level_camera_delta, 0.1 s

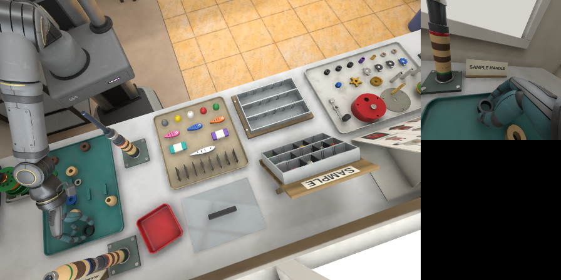R -389 641 -20, 47 87 -18, -36 0 -93, 16, tips 13 19 105, 13 59 105, 6 36 62. Base. Camera 1419, -5 93 35, 100 6 0

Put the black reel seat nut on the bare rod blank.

R500484500500500500484t501517495i502484495m500500497
